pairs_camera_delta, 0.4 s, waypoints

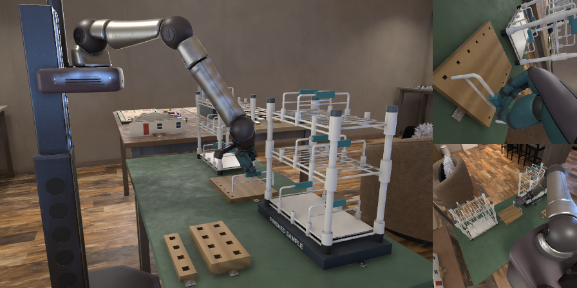R 130 102 1204, 48 80 35, -32 -21 92, 8, tips 15 35 124, 23 58 126, 6 59 125, -10 42 57, -21 41 52. Base. Camera 481, -1 -97 -23

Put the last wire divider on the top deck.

position x=-9 y=-144 z=-20 rotation rx=+0.1 ry=-0.5 rz=+0.0 grip=-8 thumb thumb_x=+1 thumb_y=+8 thumb_z=-3 index index_x=-1 index_y=-5 index_z=-1 middle middle_x=+0 middle_y=-4 middle_z=-2 ring ring_x=+0 ring_y=+0 ring_z=+0 little little_x=+1 little_y=+0 little_z=+0 | base forward=+0 left=+0 turn_left=+0.0
